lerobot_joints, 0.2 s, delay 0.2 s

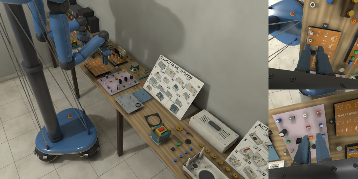R joints -10 -9 122 0 -113 10, 363 -167 181, 0 0 -100, 0 100 0, 17. L joints -18 -12 125 0 -113 -72, 332 131 181, 0 0 -100, 100 -1 0, 16. Torso joints 845. Base. Camera -253 -1360 1068, 46 60 -65, 82 -58 4
{"right_j1.pos": -9.7, "right_j2.pos": -8.9, "right_j3.pos": 122.2, "right_j4.pos": 0.1, "right_j5.pos": -113.1, "right_j6.pos": 9.6, "right_grip.pos": 18, "left_j1.pos": -18.4, "left_j2.pos": -12.3, "left_j3.pos": 125.2, "left_j4.pos": 0.0, "left_j5.pos": -113.0, "left_j6.pos": -71.9, "left_grip.pos": 17, "t1.pos": 845.0, "forward.pos": 0.0, "left.pos": 0.0, "turn_left.pos": 0.0}

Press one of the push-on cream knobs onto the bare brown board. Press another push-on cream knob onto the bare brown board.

{"right_j1.pos": -9.7, "right_j2.pos": -8.9, "right_j3.pos": 122.2, "right_j4.pos": 0.1, "right_j5.pos": -113.1, "right_j6.pos": 9.7, "right_grip.pos": 0, "left_j1.pos": -19.2, "left_j2.pos": -14.9, "left_j3.pos": 111.1, "left_j4.pos": 0.0, "left_j5.pos": -96.3, "left_j6.pos": -70.6, "left_grip.pos": 0, "t1.pos": 845.0, "forward.pos": 0.0, "left.pos": 0.3, "turn_left.pos": 0.0}
